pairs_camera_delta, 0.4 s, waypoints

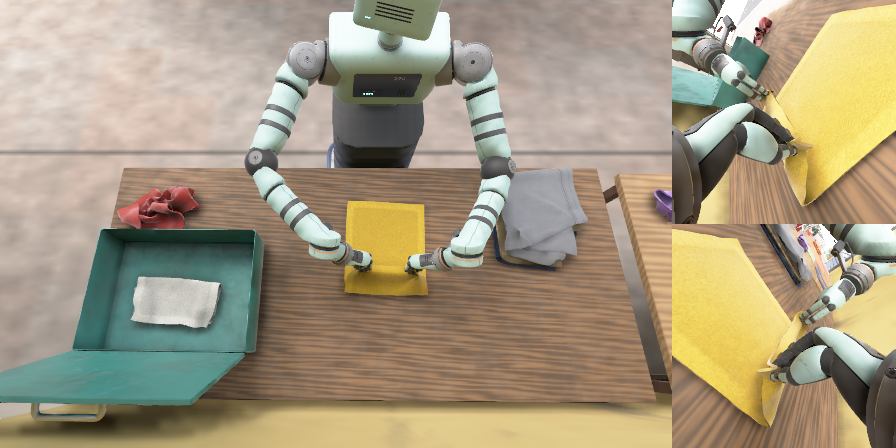R 71 127 1083, 1 47 88, 100 5 -4, 1, tips 11 32 106, 18 46 106, 3 45 107. L 235 136 1078, 1 47 88, 100 4 -3, 0, tips 12 -34 104, 18 -43 105, 4 -44 106. Base. Camera 1135, -1 -33 -94

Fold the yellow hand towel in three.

R: position x=+2 y=-18 z=+24 rotation rx=+5.2 ry=+0.0 rz=+0.0 grip=-1 thumb thumb_x=+7 thumb_y=+38 thumb_z=-22 index index_x=-2 index_y=-24 index_z=-14 middle middle_x=+2 middle_y=-17 middle_z=-9 | L: position x=+2 y=-18 z=+24 rotation rx=+5.2 ry=+0.0 rz=+0.0 thumb thumb_x=+5 thumb_y=-32 thumb_z=-19 index index_x=-2 index_y=+20 index_z=-12 middle middle_x=+0 middle_y=+15 middle_z=-8 | base forward=+0 left=+0 turn_left=+0.0
